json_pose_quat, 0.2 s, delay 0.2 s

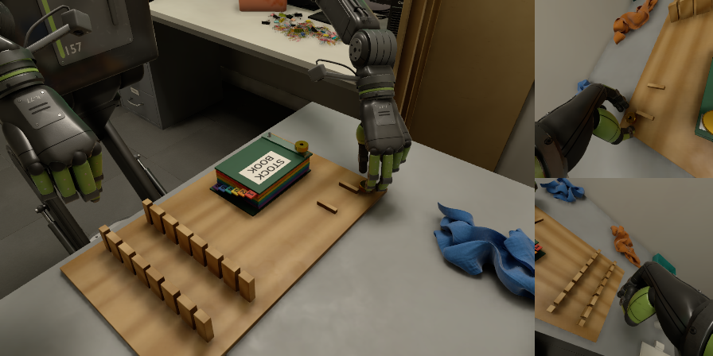R 455 -231 979, 0 0 -100, 100 0 0, 0, tips 21 44 81, 17 48 124, 6 44 74, -10 40 67, -23 39 60. L 629 183 842, 1 -1 -100, -77 64 -1, 37, tips 15 -21 124, 24 -72 125, 7 -72 125, -10 -40 66, -22 -39 59. Base. Camera 870 -370 1314, -51 58 -64, 75 66 -1
{"right": {"position": [0.455, -0.231, 0.979], "rotation": [0.001, -0.707, -0.707, 0.000], "gripper": 0.000, "thumb": [0.021, 0.044, 0.081], "index": [0.017, 0.048, 0.124], "middle": [0.006, 0.044, 0.074], "ring": [-0.010, 0.040, 0.067], "little": [-0.023, 0.039, 0.060]}, "left": {"position": [0.629, 0.183, 0.842], "rotation": [0.002, -0.422, 0.907, -0.004], "gripper": 0.037, "thumb": [0.015, -0.021, 0.124], "index": [0.024, -0.072, 0.125], "middle": [0.007, -0.072, 0.125], "ring": [-0.010, -0.040, 0.066], "little": [-0.022, -0.039, 0.059]}, "base": [0.000, 0.000, 0.000]}

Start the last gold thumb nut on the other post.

{"right": {"index": [0.017, 0.048, 0.125], "middle": [0.006, 0.044, 0.075]}, "left": {"position": [0.629, 0.183, 0.836], "rotation": [0.002, -0.422, 0.907, -0.003], "thumb": [0.015, -0.020, 0.124], "index": [0.024, -0.073, 0.125], "little": [-0.021, -0.039, 0.059]}}
